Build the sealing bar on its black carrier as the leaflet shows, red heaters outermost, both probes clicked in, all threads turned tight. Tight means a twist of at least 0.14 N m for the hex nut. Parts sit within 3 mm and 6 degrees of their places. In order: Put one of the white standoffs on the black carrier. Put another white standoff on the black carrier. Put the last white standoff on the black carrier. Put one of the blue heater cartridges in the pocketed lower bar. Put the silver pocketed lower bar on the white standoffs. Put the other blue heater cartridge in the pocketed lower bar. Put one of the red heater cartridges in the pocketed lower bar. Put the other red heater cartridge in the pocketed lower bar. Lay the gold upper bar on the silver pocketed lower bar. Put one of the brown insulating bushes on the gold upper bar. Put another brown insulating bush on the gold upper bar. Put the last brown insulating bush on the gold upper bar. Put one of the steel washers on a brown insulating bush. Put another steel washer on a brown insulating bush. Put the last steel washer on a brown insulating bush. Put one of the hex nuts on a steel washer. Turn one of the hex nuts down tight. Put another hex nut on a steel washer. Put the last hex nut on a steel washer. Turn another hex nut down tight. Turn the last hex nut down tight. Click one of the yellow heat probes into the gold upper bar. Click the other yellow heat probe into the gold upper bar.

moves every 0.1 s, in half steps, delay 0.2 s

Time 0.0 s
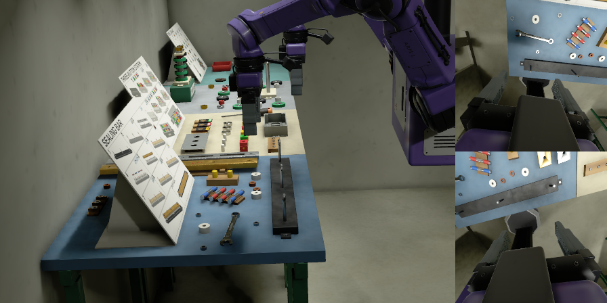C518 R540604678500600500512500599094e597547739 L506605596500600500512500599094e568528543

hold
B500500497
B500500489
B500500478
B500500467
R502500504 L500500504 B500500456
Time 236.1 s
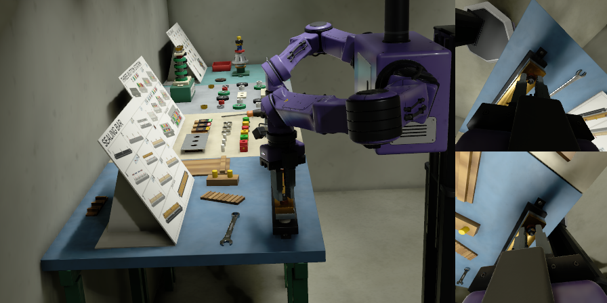C518 R527649703500600500569500572020e568583775 L523649596500600500415500447020e559581521

R500498500500380500500 L500498500500378500500
R500500500500380500500 L500500500500380500500e500492500
R500502500500380500500 L502502500500380500500
R500500500502378500500 L500500500500380500500
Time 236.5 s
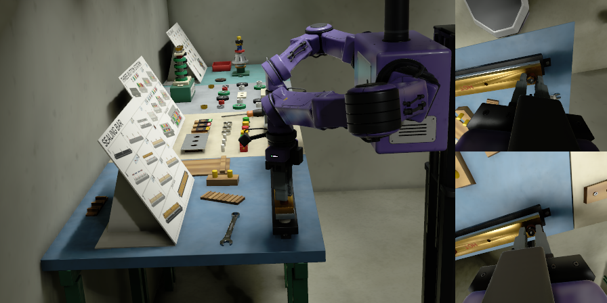C518 R527649703500600500508500600020e569584776 L523649596500600500468500405020e559578522

R500498500502378500500 L500498500500378500500
R500500500500380500500e500510500 L500498500500378500500e498492504
R500500500500380500500 L500500500500380500500
R500500500500380500500 L502500500500380500500
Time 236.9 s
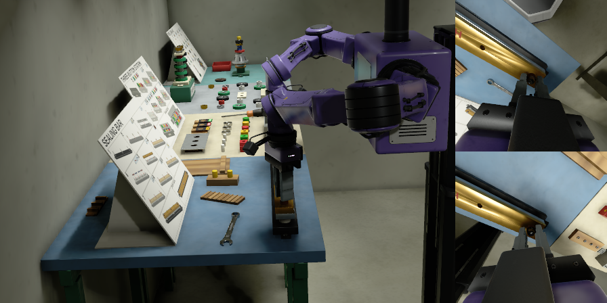C518 R527649703500600501426499567020e569585776 L523649596500600500555500416020e559576522

R500500500500378500500 L500500500500380500500
R500500500500378500500e500508500 L500500500500378500500
R502500500500380500500 L500500500500378500500
R502500500500380500500 L500500500500380498500e498488504
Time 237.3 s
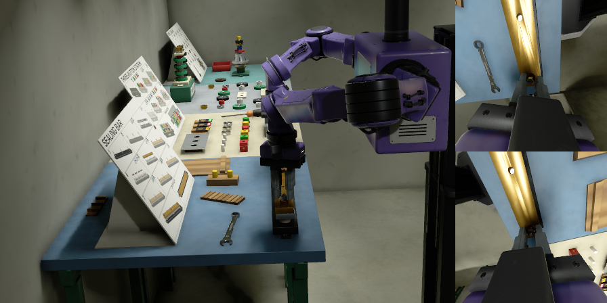C518 R527649703500600500400500493020e569587776 L523649596500600500598500481020e559573523

R500500500500380500500 L500500500500380498500
R500500500500378500500e500510502 L500500500500380500500
R500500500500378500500 L500500500500378500500
R500500500500380500500 L500498500500378500500
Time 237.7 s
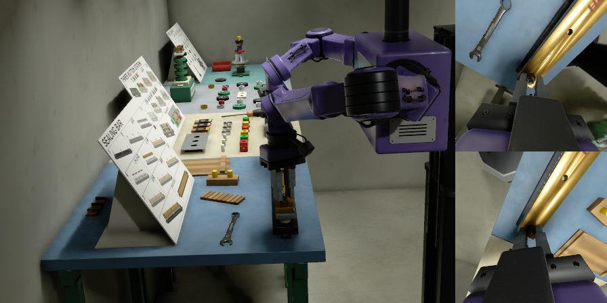C518 R527649703500600500435500424020e569588776 L523649596500600500582499558020e558570524

R500500500500380500500 L500498500500380500500e498480506
R500500500500380500500e502508500 L500500500500380500500
R500500500500378500500 L500500500500380500500
R500500500498378500500 L500500500500378500500e498478510
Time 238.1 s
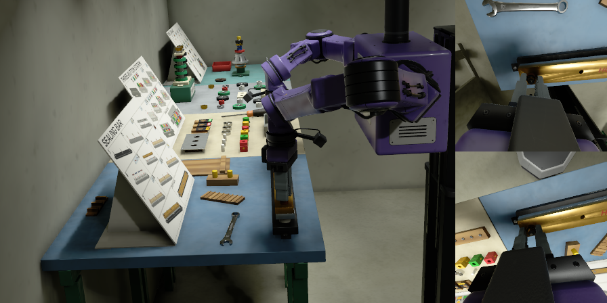C518 R527649703500600500510500401020e569589776 L523649596500600500515500599020e558567525

R500498500498380500500 L500500502500380500500
R500500500500388500500 L500500500500386500500e500478508
R500500500500424500500 L500500500500424500500
R500500500500464500500
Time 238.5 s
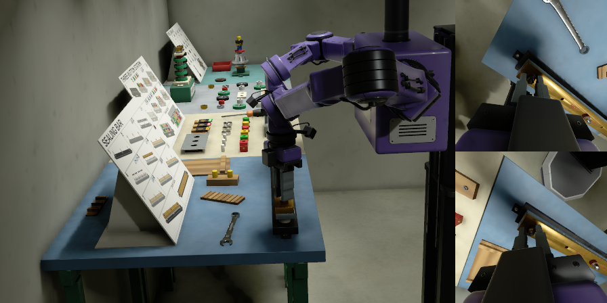C518 R527649703501600500572499431020e569590776 L523649596500600500447500585020e558563526

hold
L500500500500500500500
hold
R500500500500502500486 L500500500500500500486
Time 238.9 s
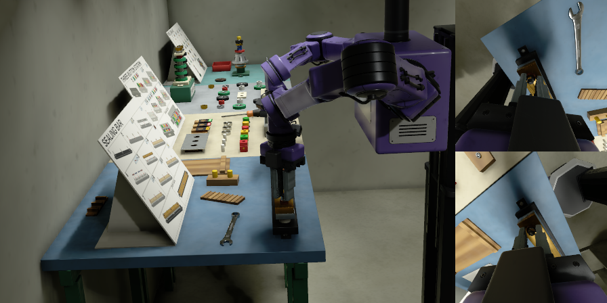C518 R527649703501600500592500460020e569590776 L523649596500600500422500563020e558561527

hold
L500498500
hold
R500500500500524500500 L500498500500524500500
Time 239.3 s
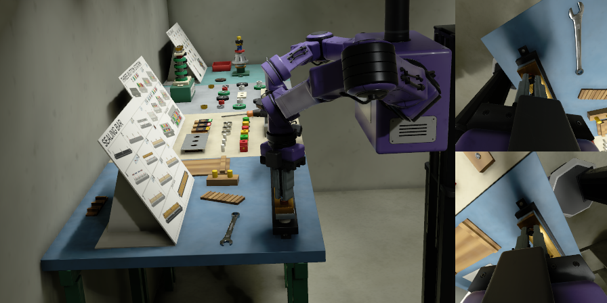C518 R528649703500600500591500459012e569590776 L523649596500600500422500562012e558561527

R500500500500566500500e500500500 L500498500500566500500
R500500500500602500500 L500500500500602500500
R500500500500618500500 L500500500500618500500e502528486
R500500500500620500500e500500498 L500500500500622500500
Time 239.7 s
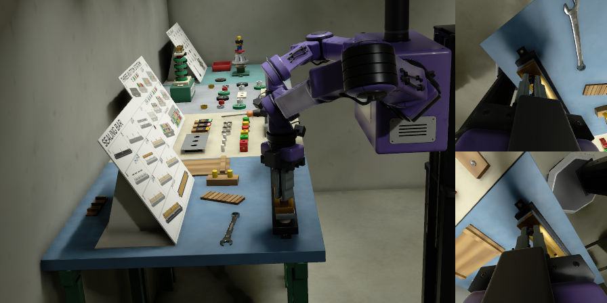C518 R528649703500600500583500444012e569590776 L523649596500600500434500575012e558562527

R500500500500620500500 L500500500500620500500
R498500500500620500500 L500498500500620500500
R498500500500622500500 L500498500500620500500e502522492
R498500500500622500500 L500500500500622500500
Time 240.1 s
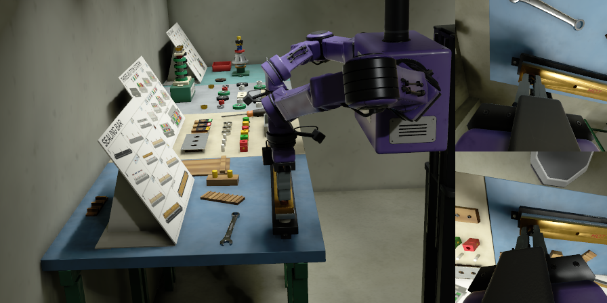C518 R528649703500600500518500402012e569590776 L523649596500600500508500600012e558567525

R498500500500622500500 L500500502500622500500
R498500500500620500500 L500500502500622500500
R498500500500620500500e498498500 L500500502500620498500e498518496
R498500500500620500500 L500500502500620498500
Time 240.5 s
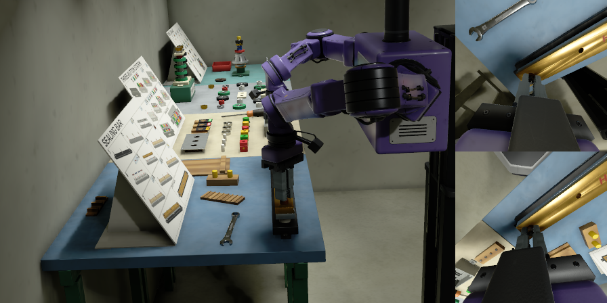C518 R528649703500600499433500425012e569588776 L523649596500600500583500555012e558571524

R498500500500622500500 L500500502500620498500
R498500500500622500500 L500500502500622500500
R500500500500620500500 L500500502500622500500e502518494
R500500500500620500500 L500498502500622500500
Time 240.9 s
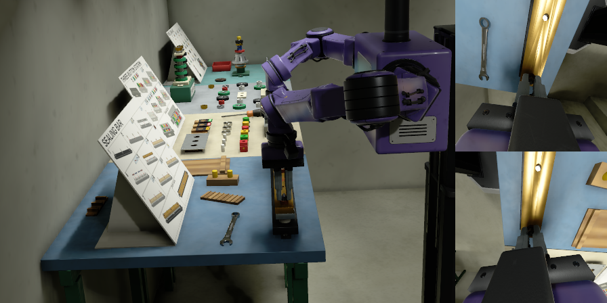C518 R528649703500600500400500496012e569586776 L523649596500600499598500479012e558574523

R500500500500620500500e498500500 L500498500500620498500
R500500500500622500500 L500500500500620498500
R500500500500622500500 L500500500500620500500
R500500500500620500500 L500500500500622500500e504516494
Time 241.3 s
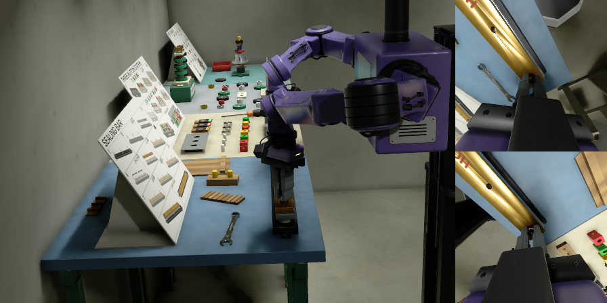C518 R527649703500600500428500569012e569586776 L523649596500600500552500415012e558577522

R500500500500620500500 L500500500500622500500
R500500500500620500500 L500500500500622500500
R500500500500622500500e498496498 L500500500500620500500
R500500500500622500500 L500500500500620500500
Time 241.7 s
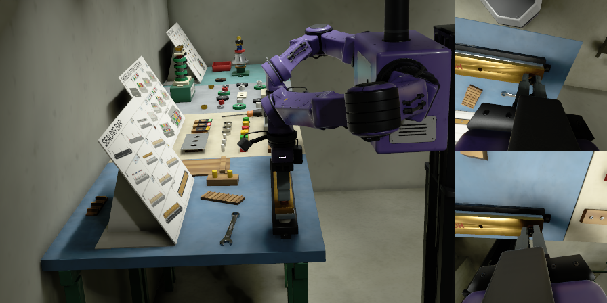C518 R527649703500600501490499599012e569584776 L523649596500600500484500401012e559579522

R500500500500620500500 L500500500500620500500
R500500500500596500500 L500498500500598500500
R500500500500554500500 L500498500500556500500
hold
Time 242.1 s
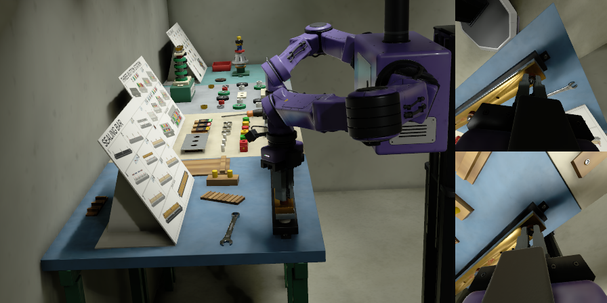C518 R527649703500600501571499570012e568582775 L523649596500600500413500450012e559581521

hold
hold
hold
hold
hold
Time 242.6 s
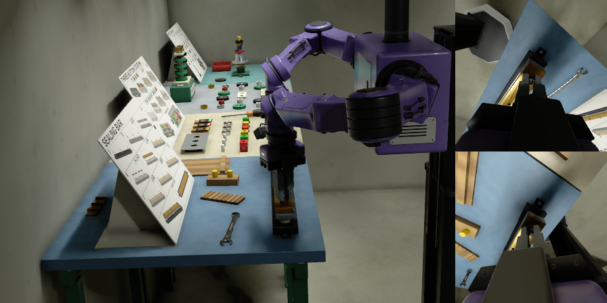C518 R528649703500600501581499559012e568582775 L523649596500600500407500464012e559581521

hold
R500500500500500500510 L500498500500500500510
R500500500500500500508 L500498500500500500508
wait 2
R500500500500480500500 L500500500500480500500
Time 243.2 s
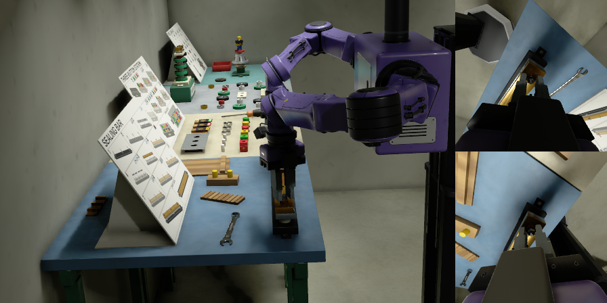C518 R527650703500600501581499559020e568582775 L523649596500600500407500464020e559581521

R500500500500442500500 L500500500500442500500
R500500500500412500500e502512502 L500500500500412500500e500498498
R500500500500398500500 L500498500500398500500
R500500500500396500500 L502500500500396500500
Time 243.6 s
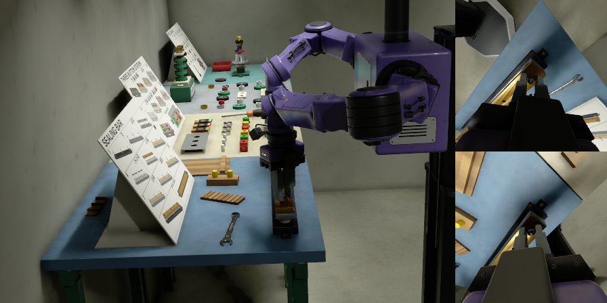C518 R527649703500600501565499576020e568582775 L522649596500600500418500443020e559580521

R500500500500396500500 L500500500498396500500
R500500500500396500500 L502500500500396500500
R500500500500396500500e502510502 L500498500500396500500e498494504
R500500500500394500500 L500500500500394500500
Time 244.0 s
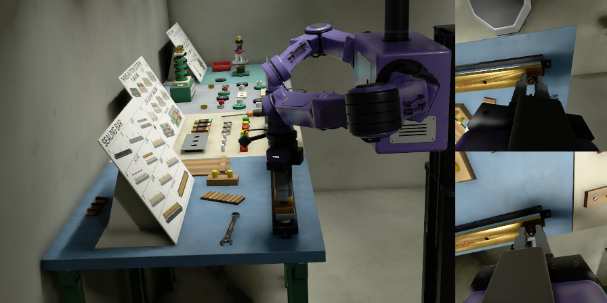C518 R527650703500600501502499600020e568584775 L523649596500600500472500404020e559579522

R502500500500394500500 L500500500500394500500
R500500500500396500500 L500500500500396500500
R500500500500396500500 L500500500500396500500e498490504
R500500500500416500500 L500500500500416500500
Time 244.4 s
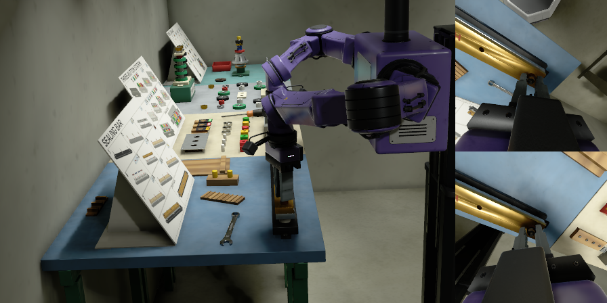C518 R527650703500600500437500577020e569585776 L523649596500600500541500409020e559577522

R500500500500454500500 L500500500500454500500
R500498500500484500500
L500500500500498500500
hold
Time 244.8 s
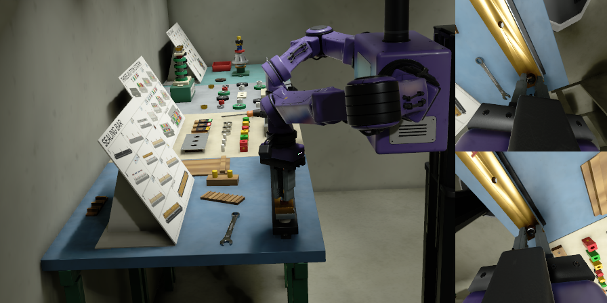C518 R527650703500600500409500541020e569586776 L523649596500600500577500437020e559575522

hold
R500500500500502500486 L502498500500500500486
hold
R500500500500500500500
hold
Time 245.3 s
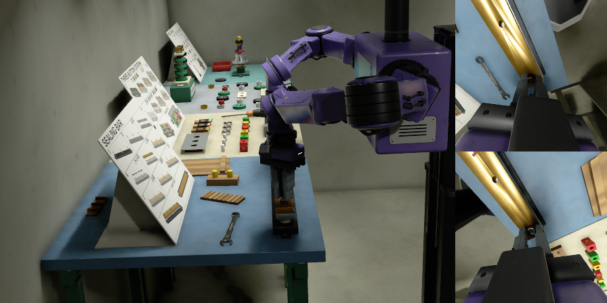C518 R527649703500600500409500541014e569586776 L523649596500600500578500437012e559575522

R500500500500520500500 L500498502500514498500
R500500500500558500500e500502502 L500498502500536498500
R500500500500588500500 L500500500500556500500
R500500500500602500500 L500500500500564500500e502512496
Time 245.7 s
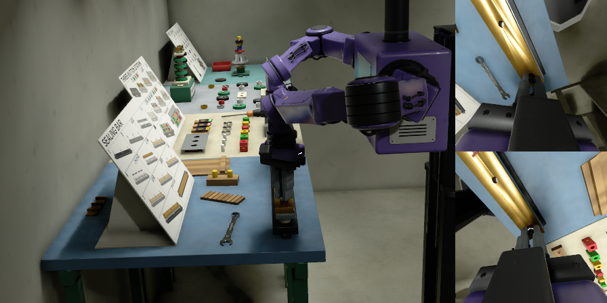C518 R528649703500600500410500544012e569586776 L523649596500600500577500436012e559575522

R500500500500586500500 L500500500500554500500
R500500500500550500500 L500500500500532500500
R500500500500520500500
hold
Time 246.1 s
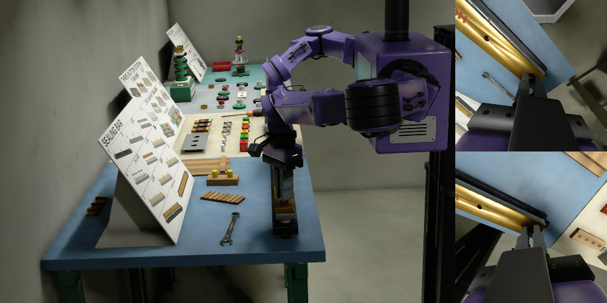C518 R528649703500600500452500587012e569585776 L523649596500600500548500412012e559577522

hold
hold
hold
hold
hold
